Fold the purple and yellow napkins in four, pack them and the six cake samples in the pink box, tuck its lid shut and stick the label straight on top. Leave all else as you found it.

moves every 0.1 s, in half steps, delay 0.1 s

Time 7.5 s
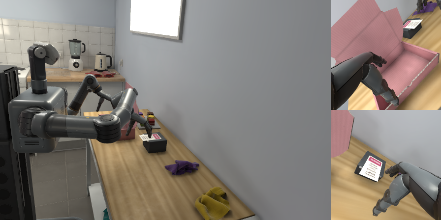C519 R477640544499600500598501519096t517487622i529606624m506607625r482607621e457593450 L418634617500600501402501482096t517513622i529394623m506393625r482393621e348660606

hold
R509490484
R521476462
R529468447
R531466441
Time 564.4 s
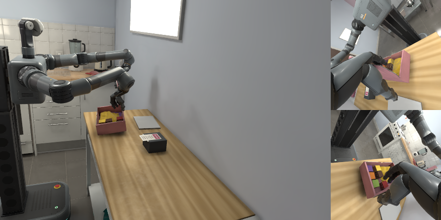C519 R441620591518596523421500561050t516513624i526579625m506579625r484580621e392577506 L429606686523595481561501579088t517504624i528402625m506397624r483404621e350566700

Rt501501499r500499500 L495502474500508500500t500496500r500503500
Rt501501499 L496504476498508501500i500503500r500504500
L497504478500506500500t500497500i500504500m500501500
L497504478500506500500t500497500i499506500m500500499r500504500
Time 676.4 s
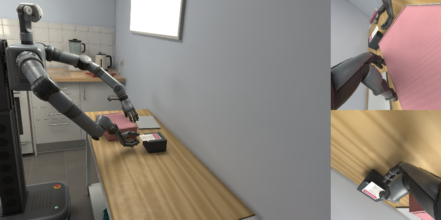C519 R473653557592501540499600499027t517525624i525569625m506568625r485569621e380572495 L454654640523595520441497580086t517505624i528403624m506402625r483402621e359570683

R523500509t500503500i500498500m500498500r500499500 Li500499500
R520500508t500503500r500496500
R514500507t501508498i500495499m500498499
R509500503t500503500i500496500m500496500r500496500 Li500499500
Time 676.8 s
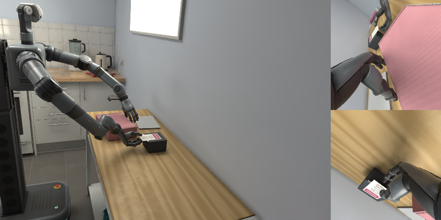C519 R478653559592501540499600499021t517529624i525566625m506566625r486566621e382573498 L454654640523595520441497580087t517505624i528402624m506402625r483402621e359570683

R507500503t500503499i500498500m500499500
R507500503t499498501m500499501
R504500502t500501500i500499500
R501500502t501507498i500495498m500498499
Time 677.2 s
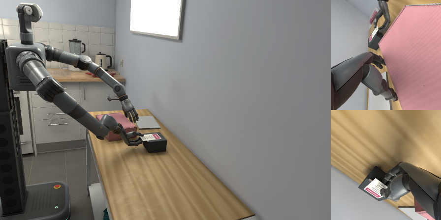C519 R480653559592501540499600499015t517533623i525563625m506564624r486562621e383574499 L454654640523595520441497580087t517505624i528401624m506402625r483402621e359570683

Rt500501500i500499500m500499500
Rt500500501i500498501m500497500r500498500
Rt499500501i500499501m500496500r500496500 Li500500501
Ri500496500m500495500r500496500
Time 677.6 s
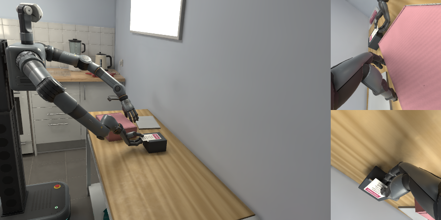C519 R480653560592501540499600499011t517535623i525561624m506563625r486562621e383574499 L454654640523595520441497580087t517505624i528401624m506402625r483402621e359570683

Rt500504500i499494500m500495500r500496500 Li500501501
Rt500504500m500495500r500496500 Li500502500
Ri499495500m500495500r500496500
Rt500504500i500495499m500495500r500496500
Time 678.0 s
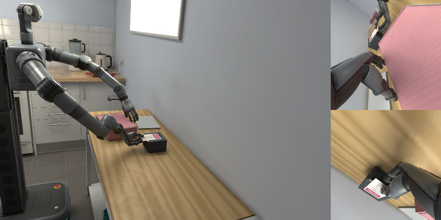C519 R480653560592501540499600499003t517537623i524556625m506557625r487557621e383574499 L454654640523595520441497580087t517505624i528402625m506402625r483402621e359570683

Rt500504500m500496500r500496500
Rt501506498i500495498m500499499r501494500
Rt502513495i499492497m500498498
Rt502519492i499490496m500496497 Li500499499
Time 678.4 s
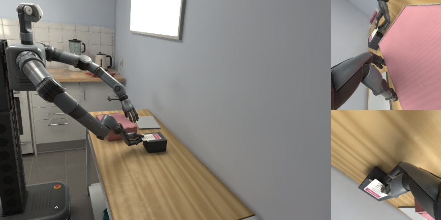C519 R480653560592501540499600499000t517539624i524553625m506553625r487552621e383574499 L454654640523595520441497580086t517505624i528403625m506402625r483402621e359570683

hold
Ri499488496m500495498r500499500
R500498500i499488495r500499500
R501494502499500503500 Li500499500
